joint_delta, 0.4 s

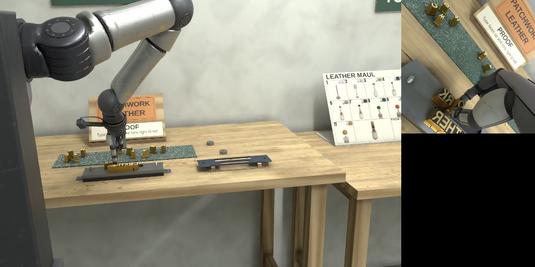R joints 125 55 11 133 20 44 -68, 382 -205 48, -8 0 -100, 100 -3 -8, 5, tips 14 26 105, 14 50 106, 6 38 53, -8 36 47. Torso joints 836. Base. Camera -750 -312 435, 95 -12 -28, -14 -99 -3

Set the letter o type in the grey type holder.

R478495512487494497507495t502512497i501488496m500500500r500499501
